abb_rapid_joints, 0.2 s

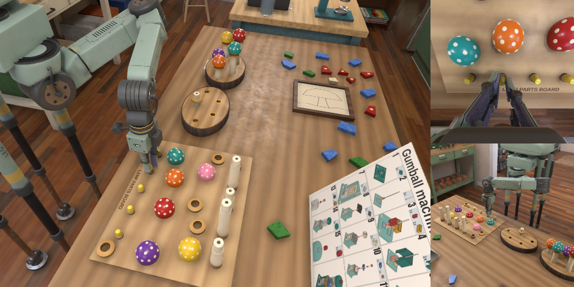R joints -59 107 83 142 74 81 101, 513 -73 46, 0 0 -100, -6 -100 0, 12. Torso joints 591. Base. Camera 759 -581 689, -7 70 -71, 99 15 5
MoveAbsJ [-59.3,106.6,82.8,141.7,74.0,81.2,101.3], vmax, fine, tool0;
g_MoveTo 12.0;
Set_torso [591.3];
Set_base [0.0,0.0,0.0];

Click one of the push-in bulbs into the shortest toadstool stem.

MoveAbsJ [-64.0,106.7,79.0,140.9,71.0,83.6,105.7], vmax, fine, tool0;
g_MoveTo 0.0;
